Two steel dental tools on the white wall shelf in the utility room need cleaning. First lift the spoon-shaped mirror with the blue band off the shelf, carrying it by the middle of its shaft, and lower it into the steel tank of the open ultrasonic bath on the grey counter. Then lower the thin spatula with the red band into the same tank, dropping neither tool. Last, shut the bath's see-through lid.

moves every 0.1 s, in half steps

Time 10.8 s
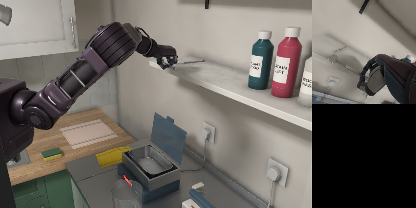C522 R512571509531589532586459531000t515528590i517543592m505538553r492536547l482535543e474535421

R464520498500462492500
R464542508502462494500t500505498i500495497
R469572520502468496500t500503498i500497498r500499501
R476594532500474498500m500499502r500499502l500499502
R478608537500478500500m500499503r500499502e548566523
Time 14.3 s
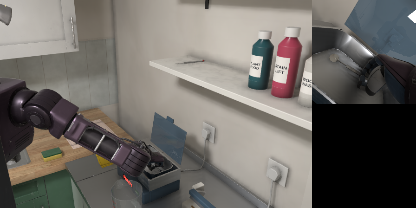C522 R498695526508598517579483559000t515529590i516544592m505537556r492535550l482534545e481629442

R498518498t500504498i500496498m500501499
Rt500503498i500497498
Rt500503499m500500501l500499501
Rr500499501
hold
Rt500502499i500498499
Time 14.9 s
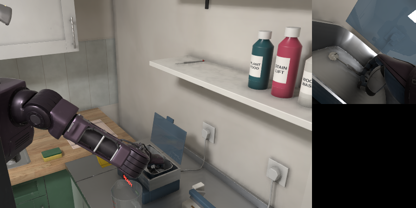C522 R498698526509598517579483559000t515528590i516544592m505537556r491535550l482534546e480631442

Rt500500499i499500500m500500499r500501499l500501499
Rt500498500i500502500
Rt500496500i500504500
Rt500493502i500511500m500500502r500500501l500500501
Rt500496500i499509499m500500504r500499504
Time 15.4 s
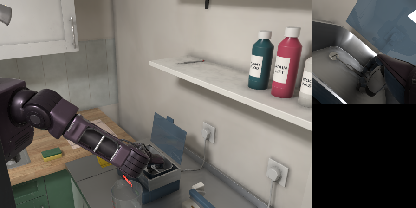C522 R498697526509598517579483559007t515524590i516551592m505537556r491535550l481534545e480631442

Rm500500505l501498503
Ri499503500m500500504r500499504l501499503
Rt500502500i499501500m500500503r500499503l501499504
Ri500498499l500500502
Rt500504499i501495498m500500498r500500498l500500499
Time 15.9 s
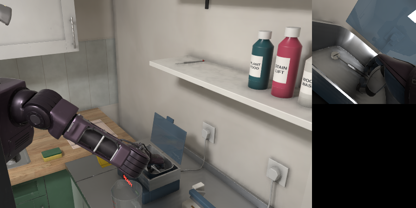C522 R498697526509598517579483559008t515524590i515553591m505537562r492534555l482533550e480631442

Rt500504498i501495498
Rt500500501i500502501m500500501r500500501l500500501
R498494500500498498500t500496502i499506502m500500502r500500502
R498470500504492494500
R496442498507486486500m500500501
